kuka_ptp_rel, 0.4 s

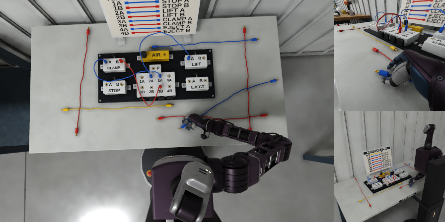R joints 16 55 -81 106 27 -5 56, 251 -61 868, -30 57 -77, 89 46 0, 14, tips 13 20 104, 13 58 106, 6 36 62, -8 34 55, -17 32 50. Torso joints 841. Base. Camera 194 29 2113, 11 0 -99, -4 -100 -1

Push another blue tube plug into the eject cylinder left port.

PTP_REL {A1 -0.02, A2 -0.51, A3 -0.33, A4 -0.86, A5 0.05, A6 0.55, A7 -0.14}
GRIP(12.2)
SET_thumb({thumb_x 1.0, thumb_y 2.3, thumb_z 0.0})
SET_index({index_x 0.1, index_y -3.0, index_z 0.0})
